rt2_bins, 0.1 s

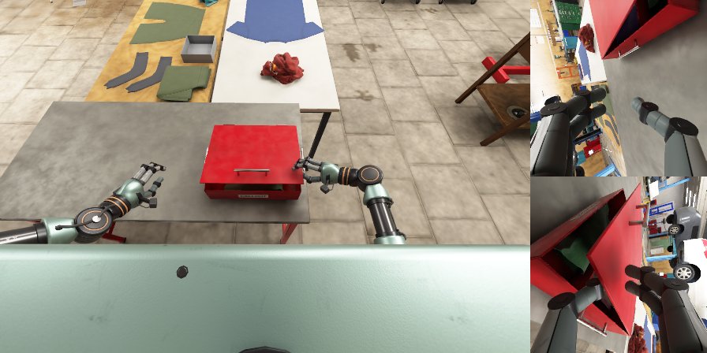R 462 -119 1006, 34 86 -37, 30 27 91, 15, tips 0 -17 146, 12 16 146, -12 16 146. L 416 356 1057, 84 -24 -49, -44 25 -86, 32, tips 0 25 145, 12 -24 146, -12 -24 146. Base. Head 0 63. Camera 115 1 1638, 45 0 -89, 0 -100 0

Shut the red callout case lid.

0 127 127 126 127 126 128 228 128 128 128 128 128 128 128 128 128 128 128 128 128 128 128 190 128 128 128 128 128 128 128 128 128 128 128 128 128 128
